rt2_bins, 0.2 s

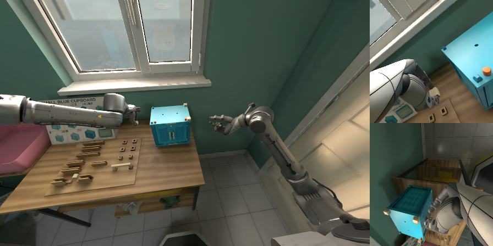R 614 -214 256, 56 83 -4, -2 -3 -100, 7, tips 16 33 134, 17 68 136, 7 47 80, -11 43 71. L 715 217 206, 2 0 -100, -100 -3 -2, 8, tips 16 -33 134, 18 -65 136, 7 -49 68, -11 -47 60. Base. Head -7 42. Camera 139 -10 695, 73 -9 -68, -12 -99 0

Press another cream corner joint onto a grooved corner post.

0 128 128 128 128 128 128 236 128 128 128 128 128 128 128 128 128 128 128 128 155 106 142 128 128 128 255 129 127 128 128 128 128 128 128 128 128 128 128 128 128 128 128 128
